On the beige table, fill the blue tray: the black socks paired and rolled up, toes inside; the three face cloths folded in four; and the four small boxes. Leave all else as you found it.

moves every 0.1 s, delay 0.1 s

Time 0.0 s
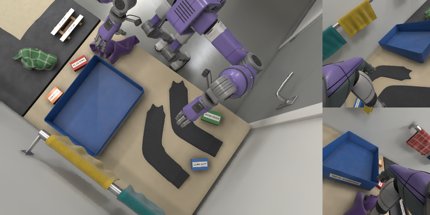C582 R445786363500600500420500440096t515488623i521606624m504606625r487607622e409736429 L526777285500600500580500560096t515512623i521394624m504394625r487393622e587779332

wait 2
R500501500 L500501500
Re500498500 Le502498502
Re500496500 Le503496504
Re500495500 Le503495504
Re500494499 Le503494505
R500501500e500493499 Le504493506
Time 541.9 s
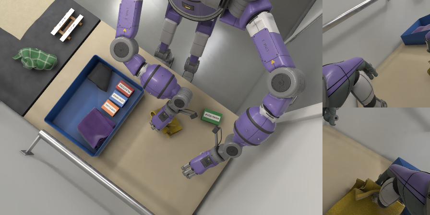C582 R498811275496600496423495436005t516539623i522560624m504559625r488556622e462753342 L529795233479597485580526554066t515494624i521413625m504413625r487413622e594710299

R501487501
R500490500500499500500
R501494500
R501497500
hold
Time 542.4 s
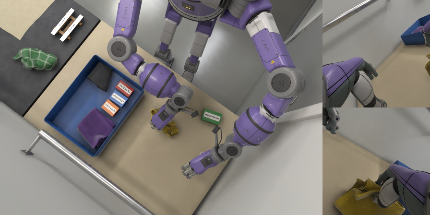C582 R498805275496600497425495435005t516539623i522560624m504559625r488556621e461751341 L529795233479597485580526554066t515494624i521413625m504413625r487413622e594710299

hold
hold
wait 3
R500492501500499500500
R500484502499497501500
R499476503499496501500
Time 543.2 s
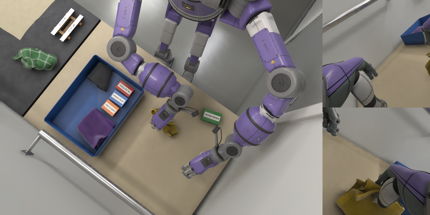C582 R498803276496600496425495434005t516539623i522560624m504559625r488556621e460751341 L529795233479597485580526554066t515494624i521413625m504413625r487413622e594710299

R498472503500496501500e489485497
R497471503500495500500e488483497
R495471502500495500500
R491471502500495500500
R489472502500495500500
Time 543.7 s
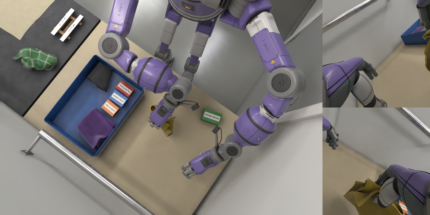C582 R497789277496600495431493428005t516539623i522560624m504559625r488556621e454743340 L529795233479597485580526554066t515494624i521413625m504413625r487413622e594710299

R488474501500496500500
R485474500500496500500
R481477501500496500500e481485505
R477481501500497500500
R474489502
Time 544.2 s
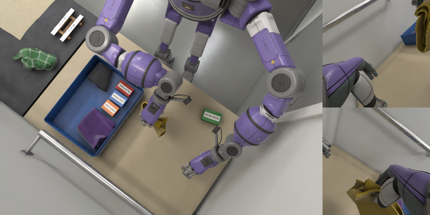C582 R489775278496600494437493423005t517539623i522560624m504559625r488556621e445736342 L529795233479597485580526554066t515494624i521413625m504413625r487413622e594710298

R472494502500499500500t502525488
R470497502
R470498501
R470499501
R471499502e481496514
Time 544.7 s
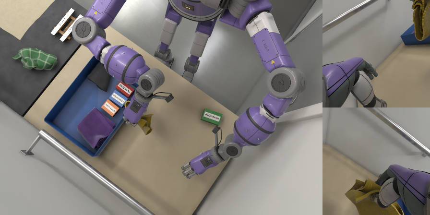C582 R474772278496600494438493422005t517539623i522560625m504559625r488556621e433735349 L529795233479597485580526554066t515494624i521413625m504413625r487413622e594710298

R470499502e482495515
R470499502e483496515
R469499502
R470500502
R471499501
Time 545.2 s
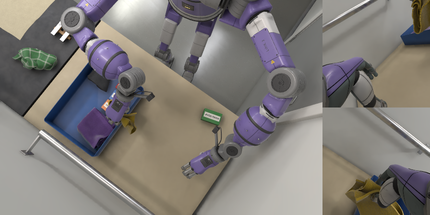C582 R456771279496600494438493422005t517539623i522560625m504559625r488556621e424733357 L529795233479597485580526554066t515494624i521413625m504413625r487413622e594710298

R470500502
R470501502
R470501501
R470502501e490496514
R470503501
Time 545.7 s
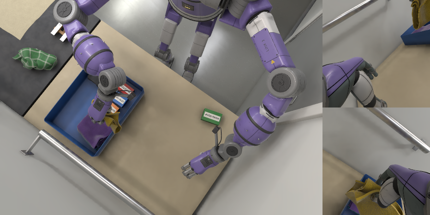C582 R440771280496600494438493422005t517539623i522560625m504559625r488556621e417733366 L529795233479597485580526554066t515494624i521413625m504413625r487413622e594710298

R470504501
R473508501
R479515501
R486522501
R493521500
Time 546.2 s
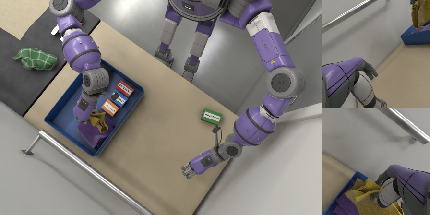C582 R426777281496600494438493422005t517539623i522560625m504559625r488556621e413733372 L529795233479597485580526554066t515494624i521413625m504413625r487413622e594710298

R498514499
R500507500
hold
hold
hold
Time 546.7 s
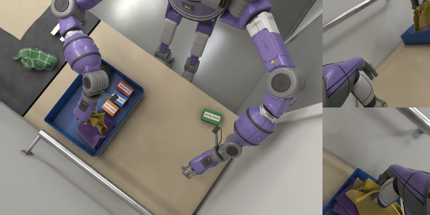C582 R425782281496600494438493422005t517539623i522560625m504559625r488556621e413736373 L529795233479597485580526554066t515494624i521413625m504413625r487413622e594710299

hold
hold
hold
hold
hold
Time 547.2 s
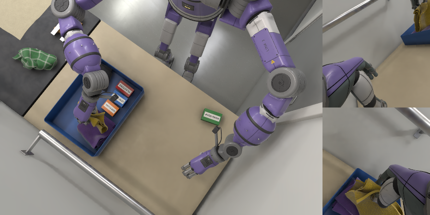C582 R425782281496600494438493422005t517539623i522560625m504559625r488556621e413736373 L529795233479597485580526554066t515494624i521413625m504413625r487413622e594710299

hold
hold
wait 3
R501502502501499500500
R503505504501498500500
R504508506501497499500
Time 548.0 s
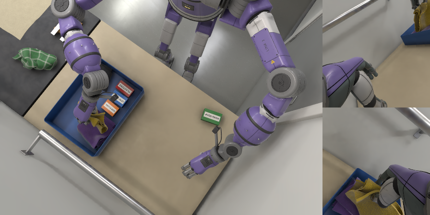C582 R425782281496600495439493421005t517539623i522560625m504559625r488556621e413736373 L529795233479597485580526554066t515494624i521413625m504413625r487413622e594710298

R505509507501496499500
R505509507502496499500
R504510507502497498500
R503512504502499498500e499500501
R500512501503500498500
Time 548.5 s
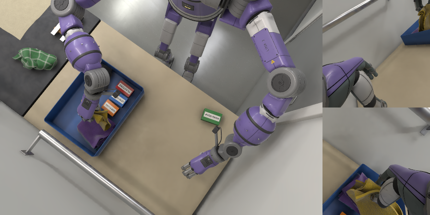C582 R428787285498600497444497418005t517539623i522560624m504559625r488556621e412738376 L529795233479597485580526554066t515494624i521413625m504413625r487413622e594710299

R497509496
R494506492501501499500
R493504489500502500500
R492502489t502526488
R492502489500502500500
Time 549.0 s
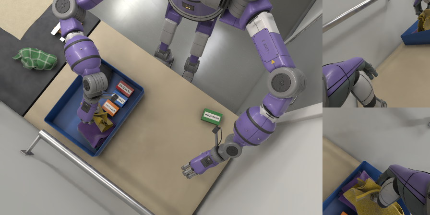C582 R426792282500600500442500418005t517539623i522560624m504559625r488556621e414739374 L529795233479597485580526554066t515494624i521413625m504413625r487413622e594710299

R492503489500503500500r500499500
R492503489500503500500
R493504489499503500500
R493505490499503501500
R493507491500502501500
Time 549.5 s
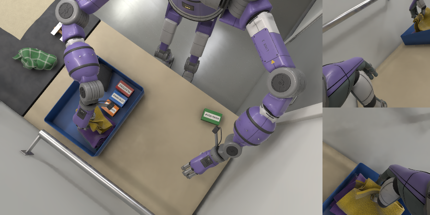C582 R422793276500600500438500421005t517539623i522560625m504559625r488555621e416740369 L529795233479597485580526554066t515494624i521413625m504413625r487413622e594710298

R493508491500502500500
R494508492
R495506494500501500500
R498504496
R499502498
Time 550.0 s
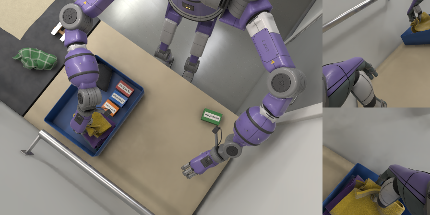C582 R418797272500600500436500423005t517539623i522560625m504559625r488555621e420741365 L529795233479597485580526554066t515494624i521413625m504413625r487413622e594710298

hold
hold
R500500500
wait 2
R501499501
Rt502521490i499486495m500493497r500501500
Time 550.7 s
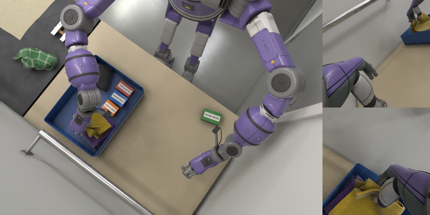C582 R418798271500600500436500423005t517539623i522560625m504559625r488555621e420741365 L529795233479597485580526554066t515494624i521413625m504413625r487413622e594710298

R500498500t500507497i499495498m500499499r500505500
R499498499t499495501i499500500m500502500r500506500
R498498498t499487502i499507501m500509501r500512500
R498498497t499491502i500503501m500504501r500504500
R498497497t499488500i500508500m500508500r500507500
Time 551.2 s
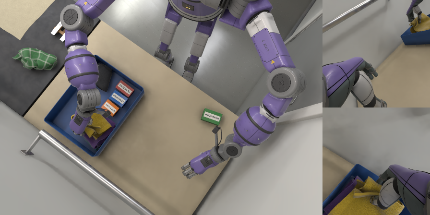C582 R418797271500600500436500423018t515531624i521564625m504564625r488564621e420741365 L529795233479597485580526554066t515494624i521413625m504413625r487413622e594710298

R498497497t500497500i500501500m500501500r500501500
R498498497t500495500i500506500m500506500r500506500
R499498498t500496500i500505500m500505500r500506500
hold
hold
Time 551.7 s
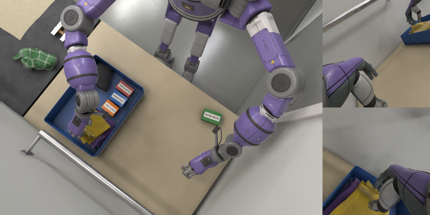C582 R417795270500600500436500423034t515522625i521572625m504572626r488572622e421740363 L529795233479597485580526554066t515494624i521413625m504413625r487413622e594710298

R500500500
hold
hold
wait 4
R498500498498500502500
R497499496495500504500t500498500i500502500m500502500r500502500
